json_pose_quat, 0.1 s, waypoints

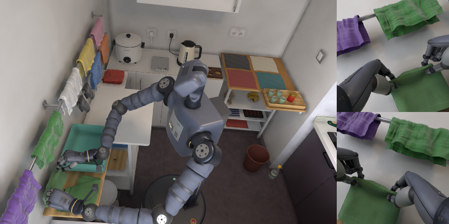R 707 -49 262, 84 11 -53, 54 -21 81, 0, tips 16 34 125, 17 53 126, 7 45 63, -10 43 56, -22 42 51. L 750 59 261, 54 -65 -54, -55 22 -81, 0, tips 14 -36 125, 17 -53 126, 7 -45 63, -10 -43 56, -22 -42 51. Base. Camera 527 678 1370, -32 -61 -73, -92 37 9
{"right": {"position": [0.707, -0.049, 0.262], "rotation": [0.264, 0.665, 0.569, 0.405], "gripper": 0.000, "thumb": [0.016, 0.034, 0.125], "index": [0.017, 0.053, 0.126], "middle": [0.007, 0.045, 0.063], "ring": [-0.010, 0.043, 0.056], "little": [-0.022, 0.042, 0.051]}, "left": {"position": [0.750, 0.059, 0.261], "rotation": [0.098, -0.414, 0.774, -0.469], "gripper": 0.000, "thumb": [0.014, -0.036, 0.125], "index": [0.017, -0.053, 0.126], "middle": [0.007, -0.045, 0.063], "ring": [-0.010, -0.043, 0.056], "little": [-0.022, -0.042, 0.051]}, "base": [0.000, 0.000, 0.000]}

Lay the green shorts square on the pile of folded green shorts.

{"right": {"position": [0.678, -0.036, 0.243], "rotation": [0.255, 0.674, 0.568, 0.398], "thumb": [0.018, 0.065, 0.111], "index": [0.022, 0.022, 0.110], "middle": [0.007, 0.045, 0.064], "ring": [-0.011, 0.043, 0.056], "little": [-0.021, 0.042, 0.051]}, "left": {"position": [0.720, 0.071, 0.242], "rotation": [0.090, -0.416, 0.775, -0.468], "thumb": [0.018, -0.067, 0.110], "index": [0.022, -0.021, 0.109], "middle": [0.007, -0.045, 0.064], "ring": [-0.011, -0.043, 0.056], "little": [-0.021, -0.041, 0.052]}}
